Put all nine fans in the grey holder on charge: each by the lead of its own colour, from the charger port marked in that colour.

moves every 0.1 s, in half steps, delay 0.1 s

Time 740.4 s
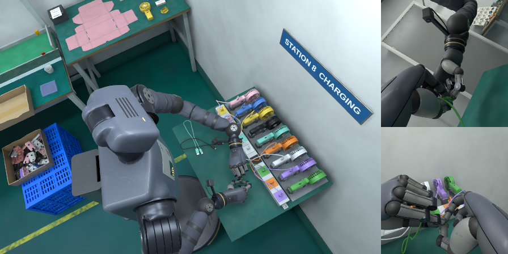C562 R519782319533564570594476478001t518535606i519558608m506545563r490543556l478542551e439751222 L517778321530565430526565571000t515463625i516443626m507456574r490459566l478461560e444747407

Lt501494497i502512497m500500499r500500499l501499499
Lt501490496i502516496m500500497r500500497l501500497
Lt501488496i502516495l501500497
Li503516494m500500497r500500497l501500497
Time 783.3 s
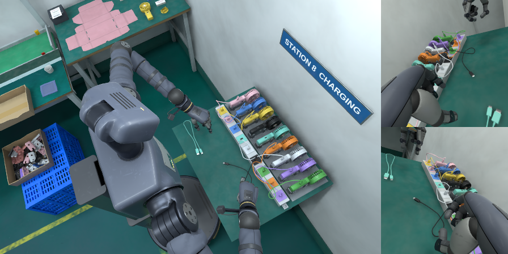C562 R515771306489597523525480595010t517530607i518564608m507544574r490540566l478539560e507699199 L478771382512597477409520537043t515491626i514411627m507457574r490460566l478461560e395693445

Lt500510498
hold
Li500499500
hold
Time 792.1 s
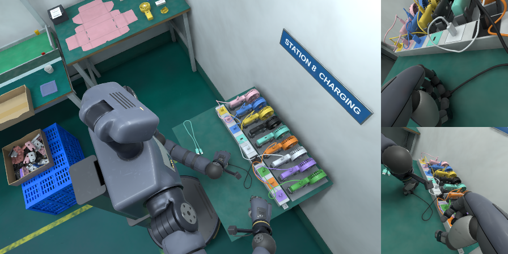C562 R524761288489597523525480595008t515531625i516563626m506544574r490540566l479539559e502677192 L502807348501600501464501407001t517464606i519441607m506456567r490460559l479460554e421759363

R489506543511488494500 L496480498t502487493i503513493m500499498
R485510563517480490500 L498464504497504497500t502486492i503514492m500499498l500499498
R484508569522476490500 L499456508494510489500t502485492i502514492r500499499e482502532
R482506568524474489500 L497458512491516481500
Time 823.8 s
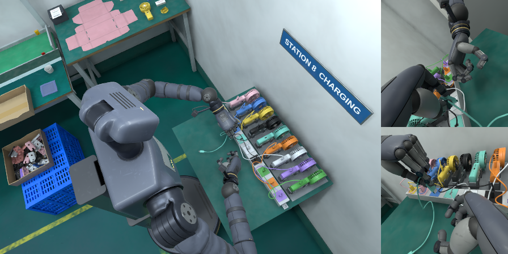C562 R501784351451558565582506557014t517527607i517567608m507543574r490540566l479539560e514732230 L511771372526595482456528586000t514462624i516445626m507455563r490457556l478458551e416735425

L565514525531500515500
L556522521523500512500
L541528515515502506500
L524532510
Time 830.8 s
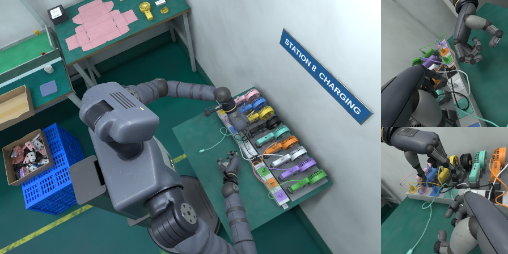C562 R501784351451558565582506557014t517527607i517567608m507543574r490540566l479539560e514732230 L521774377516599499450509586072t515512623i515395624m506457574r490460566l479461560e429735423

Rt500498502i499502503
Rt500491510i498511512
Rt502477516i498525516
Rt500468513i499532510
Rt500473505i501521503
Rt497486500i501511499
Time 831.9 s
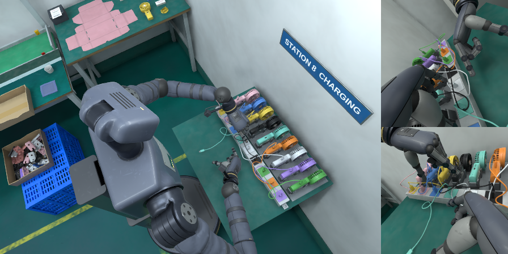C562 R501784351451558565582506557072t515487623i515606624m507543574r490540566l479539560e514732230 L521774377516599499450509586072t515512623i515395624m506457574r490460566l479461560e429735423

R500496500t500512502i500489502 L482488497503532499500t500484501i500511502
R500496500t500511501i500489501 L478488495503536499500t500484496i500512501
Rt500511500i500488500 L477492493504538502500t500488490i500512496
Rt500509499i500490499 L479494493504538500500t501488484i500510491
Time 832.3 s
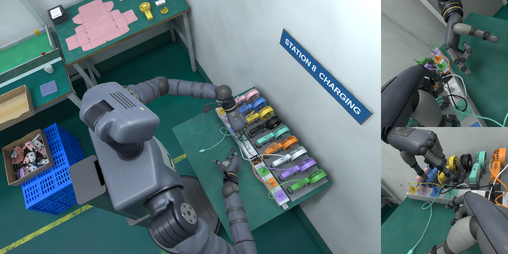C562 R501784351451558565582506557056t515498625i515595626m507543574r490540566l479539560e514732230 L518773376516599498467508594050t515496623i515406626m506457574r490460566l479461560e430733424

Rt500511500i500489500 L481496494503538499500t501490487i501512483
Rt500512500i500488500 L481496494502538501500t501487492i501510486
Rt500512500i500488500 L479498493504538502500t501490497i501510492
Rt500510500i500488500 L481500494504538500500t501489499i501510498
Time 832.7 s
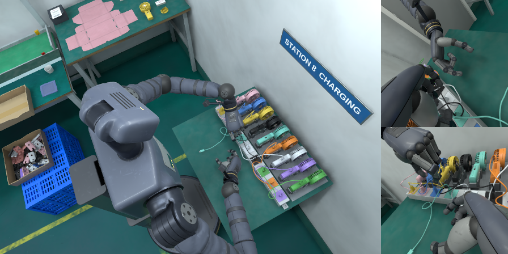C562 R501784351451558565582506557036t515511625i515580625m507543574r490540566l479539560e514732230 L513771375515599496496505600027t516481607i516423609m506457574r490460566l479461560e434731425

Rt500509500i500488500 L481500494504538500500t501496500i501506500
Rt500509500i500493500 L479500493504536502500t500500499i501503499m500500499r500500499l500500499
Rt500510500i500495500 L481502494502536501500t499506500i500503500m501500500r500501500l501500500
Rt500502499i500496499r500500499 L481504494503538499500t500500501i500505500r500500501
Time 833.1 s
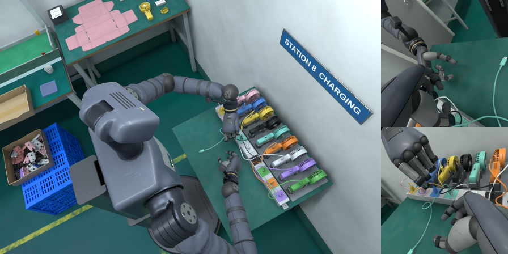C562 R501784351451558565582506557016t515524625i516566625m507543574r490540566l479539560e514732230 L509771373514599495524502597014t517473606i517431607m506457574r490460566l479461560e438729425

Rt501506498i501490498m500500498r500500498l500500498 L481504494504538500500t500497501i500504501m500500501r500500501
Rt500501500i500499500m499500500r499500500l501500500 L479504493504538502500t501496500
Rt500505499i500497499m500500499r500500499l501500500 L481504494502538501500t500498498i500503499
Rt499499501i499504501m500500501r500500501l500500501 L481504494503536499500t501491496i502510495m500500497r500500497l500500498
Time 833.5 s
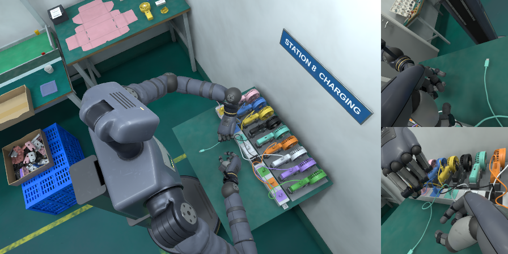C562 R501784351451558565582506557006t516530623i516559624m506543573r490540565l479539559e514732230 L504772372512599493551500586012t517473607i517435608m506457574r490460566l479461560e442728424

Rt500501500i500499500 L481504494504536500500t500500499i500502499m500499500r500500499l499500500
Rt501506499i501494499m500500498r500500498l500501498 L481506494504538500500t500501501i499496501m500500501
Rt500500501i500502500m500500501r500500501l501500500 L481508494504538500500i499494503r500500501l500500501
Rt500498501i499505501m500500501r500500501l500500501 L481506494504538500500e522484500
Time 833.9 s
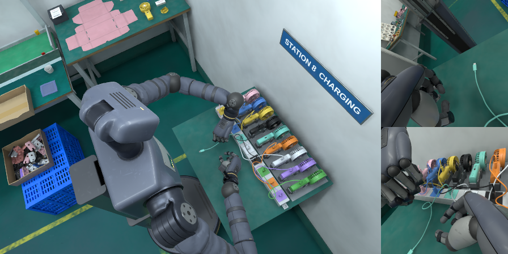C562 R501784351451558565582506557004t515532624i516558624m506543573r490540565l479539559e514732230 L500774371511599492573497568008t517470605i518438606m506456574r490460565l478461559e446727423

L481506494502538501500e524478504
L481506494502538501500e526472506
L481508494504536500500e524474504
L481508494504536500500e526472505
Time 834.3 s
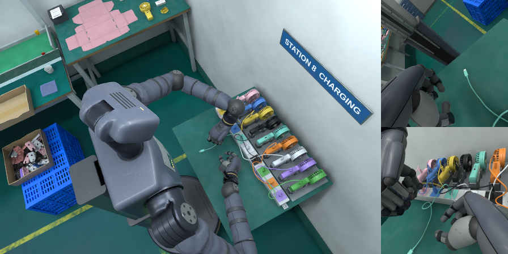C562 R501784351451558565582506557008t515531625i515563625m506543574r490540566l478539560e514732230 L496775369509599492590496544010t517471606i518436608m506457574r490460566l479461560e451723423

L478508495502538501500e525474502
L480508496502538501500e526472500
L481508494504538500500e526478496
L481510494504538500500e525482493
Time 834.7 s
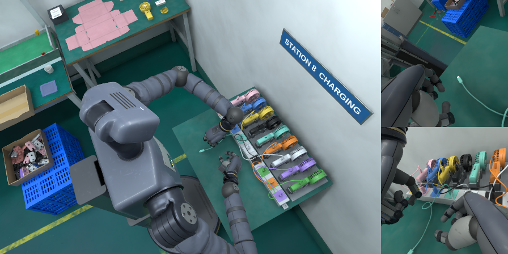C562 R501784351451558565582506557008t515530625i515563625m506543574r490540566l478539560e514732230 L491777368506599492598495517010t517471606i518436608m506457574r490460566l479461560e457717424

L481510494504536500500e526476494
L481508494503536499500e523480492
L480510496502538501500e524482490
L480512496504538502500e530478486
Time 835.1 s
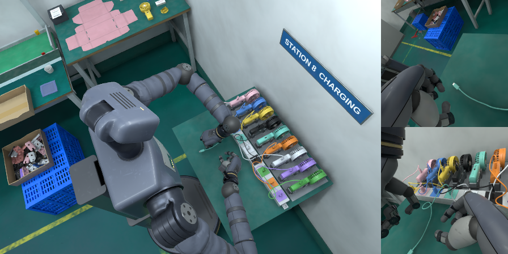C562 R501784351451558565582506557008t515530625i515563625m506543574r490540566l478539560e514732230 L487779367505600494599494488010t517471606i518436608m506457574r490460566l479461560e462712422

L483510495504538500500
L483510495503536499500
L480512496503536499500e521488487
L480512496504538500500e529478482
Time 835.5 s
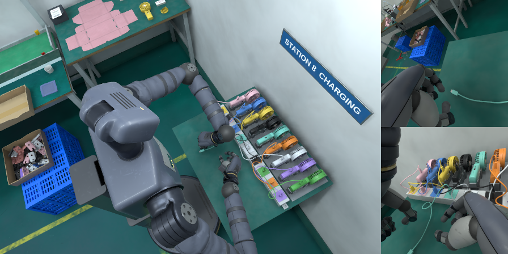C562 R501784351451558565582506557008t515530625i515563625m506543574r490540566l478539560e514732230 L483782366503600495591495460010t517471606i518436608m506457574r490460566l479461560e467709420

L481512494504538500500e526486480
L481514494502538501500
L480514496502538501500
L480514496504536500500
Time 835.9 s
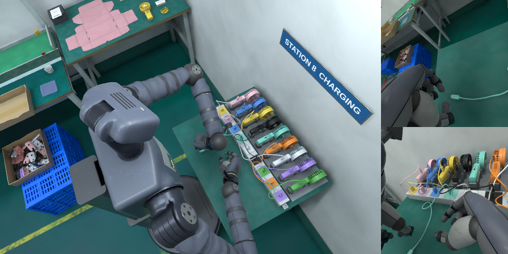C562 R501784351451558565582506557008t515530625i515563625m506543574r490540566l478539560e514732230 L478785365502600496576496435010t517471606i518436608m506457574r490460566l479461560e472707416

L482514497504536500500
L482516497503538499500
L482516497503538499500e504514484
L483518495504538500500e503518482
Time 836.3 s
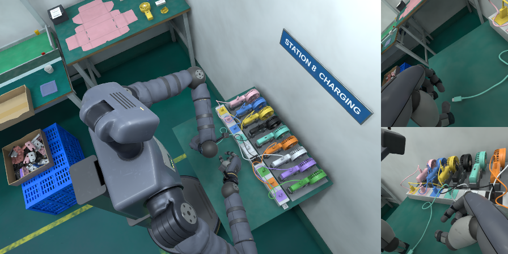C562 R501784351451558565582506557008t515530625i515563625m506543574r490540566l478539560e514732230 L474788365502600498554498416010t517471606i518436608m506457574r490460566l479461560e475708412

L480522496504536500500
L478534495503530499500
L478542495502522501500
L486528496500512500500
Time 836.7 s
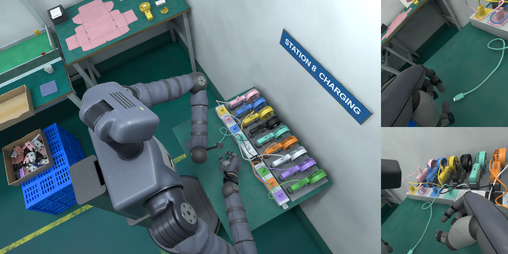C562 R501784351451558565582506557008t515530625i515563625m506543574r490540566l478539560e514732230 L470793364502600501530500405010t517471606i518436608m506457574r490460566l479461560e476712407

hold
hold
hold
L507518509500498504500
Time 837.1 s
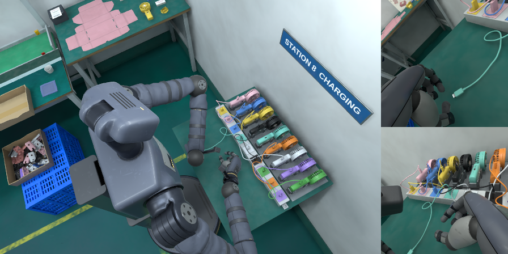C562 R501784351451558565582506557008t515530625i515563625m506543574r490540566l478539560e514732230 L468797363502600500525500403010t517471606i518436608m506457574r490460566l479461560e476714406

L513536516500496506500e483518510
L513540516498496506500e473528513
L510534513e480524507
L506526507
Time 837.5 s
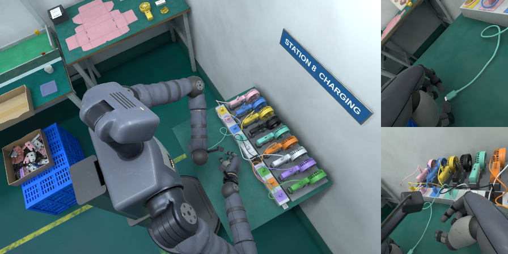C562 R501784351451558565582506557008t515530625i515563625m506543574r490540566l478539560e514732230 L470804366498600500527500404010t517471606i518436608m506457574r490460566l479461560e472717408

L502518501
L500510500
hold
hold
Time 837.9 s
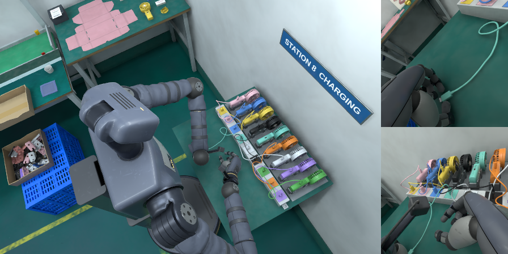C562 R501784351451558565582506557008t515530625i515563625m506543574r490540566l478539560e514732230 L471807367499600500527500404010t517471606i518436607m506457574r490460566l479461560e471719407

Lt500496500i500503501
R500500500 Li500504501
Lt500496500
Lt500497500i500504500
Li500504500
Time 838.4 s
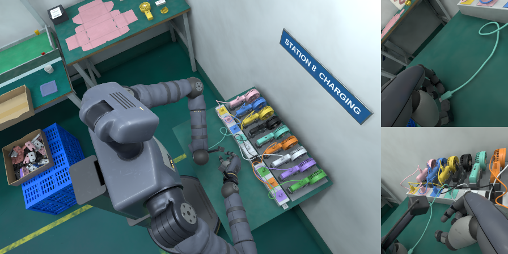C562 R501784351451558565582506557008t515530625i515563625m506543574r490540566l478539560e514732230 L471807367499600500527500404005t517467606i518438607m506457574r490460566l479461560e471719408

Lt500498500i500504501
Lt500499500i500499501
Lt500500499i500501499m500500499l500500499
Lt501498498i501503498m500500497r500500498l500500498
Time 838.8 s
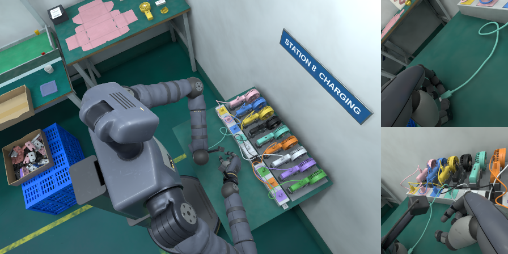C562 R501784351451558565582506557008t515530625i515563625m506543574r490540566l478539560e514732230 L471807367499600500527500404002t517465606i518440607m506457574r490460566l479461560e471719408

Lt501496498i501505498r500500497l501500497
Lm500500497r500500497
Li500505499m500500497r500500497l501499497
Lm500500497r500500497
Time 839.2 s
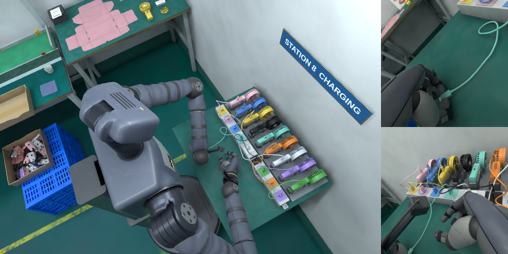C562 R501784351451558565582506557008t515530625i515563625m506543574r490540566l478539560e514732230 L471807367499600500527500404001t518465605i519441606m506457571r490460563l479461557e471719408

Li501505499m500500497r500500497l500500498
Lt500495498m500500497r500500497l500500498
R500498500503498499500 L500500496t500494497i501507498m500500497l500500498
R503494497509490493500 L502486494t501489494i502511495r499499498l500499498
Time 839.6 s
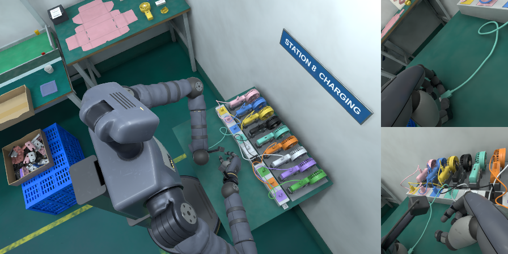C562 R501784351451558565582506557008t515530625i515563625m506543574r490540566l478539560e514732230 L471807367499600500527500404001t518465606i519441607m506457567r491460559l479460554e471719408

R507492494516482487500 L504470495498502499500t502486493i503513493m500499498
R505490493520478484500 L508458492493510497500t502485492i503514492m500499498l500499499
R505488493520476484500 L512454488485518494500r500499499l500499499
R508488492520476484500 L514458486480522492500m500499499
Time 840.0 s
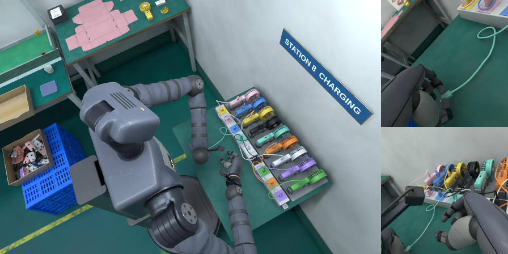C562 R501782350448555565575493566008t515530625i515563625m506543574r490540566l478539560e512732227 L472801366500600497524497403001t517465606i518442608m506456564r490459557l479459552e472716409

R508490492520478484500 L514466486479524489500m500499499r500499499
R508490492520478484500 L515472485479526489500
R508490492520476484500 L515476485478526491500
R508490492520476482500 L515478485478526491500r500498499
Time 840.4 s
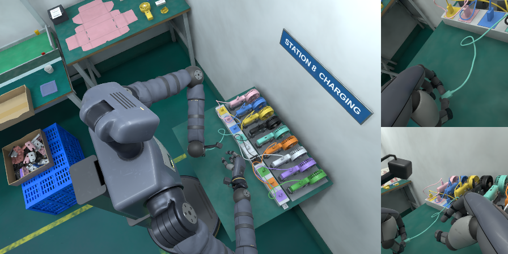C562 R503780348443552563560474576008t515530625i515563625m506543574r490540566l478539560e510733226 L475793362505598481505481402002t517465606i518442608m506455563r490458556l478458551e472708415

R507490494520478484500e490514509 L514480486478526491500
R504490495520478484500 L516482487479524489500
R504490495520476484500 L517484485477524488500
R506490496520476484500 L515484485476526490500
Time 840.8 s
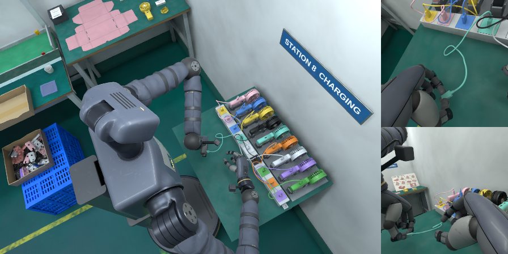C562 R504777347438551561542456579008t515530625i515563625m506543574r490540566l478539560e509735228 L479789358507593464485466407002t517465606i518442608m506455563r490457556l478458551e469701421

R505492498520476484500 L514484486478526491500
R502494496520476484500 L515486485479526489500e466488534
R501492498520478484500 L517486485479526489500e452502536
R498494499520478484500 L515486485478526491500e448506537
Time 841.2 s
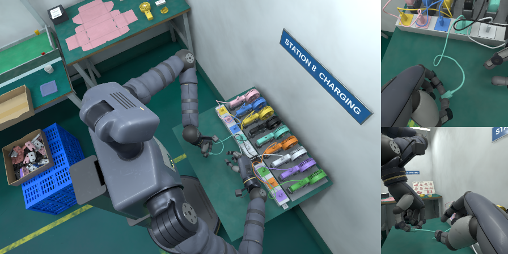C562 R505775345434549556521440577008t515530625i515563625m506543574r490540566l478539560e511737233 L482785354505585448464453420002t518465606i518442608m506455563r490457556l478458551e464697428

R494498504519478486500 L517488485478524491500e449508533
R485506511513484490500 L519488486479522489500e454508526
R478512517506492496500 L519488486480520490500e461508521
R485510511 L510492491489514495500e478504510
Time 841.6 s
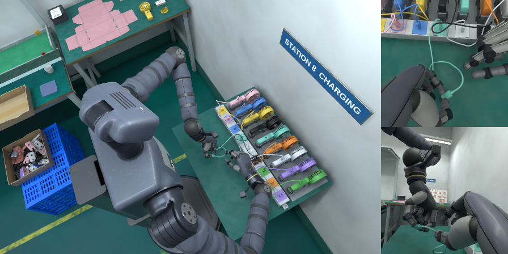C562 R503775346431549553503429570008t515530625i515563625m506543574r490540566l478539560e512739239 L486782350500575434447444436002t518465606i518442608m506455563r490457556l478458551e453699435

L502496496496504498500
hold
hold
hold
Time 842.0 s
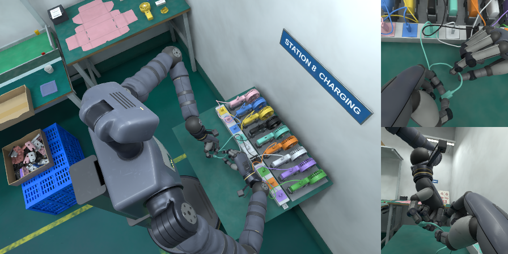C562 R501776348430549552502428570008t515530625i515563625m506543574r490540566l478539560e511740241 L487781349498572430442443443002t518465606i518442608m506455563r490457556l478458551e450699436

R507496499
R513492495
R517488496501500498500
R516486502
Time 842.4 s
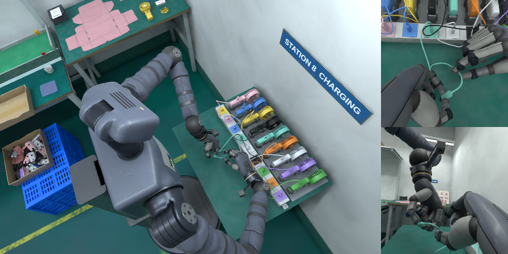C562 R503776347430549552502429570008t515530625i515563625m506543574r490540566l478539560e512739240 L487781349498572430442443443002t518465606i518442608m506455563r490457556l478458551e450699436

R512484514
R503488523
R492494525
R484502522 L500500500
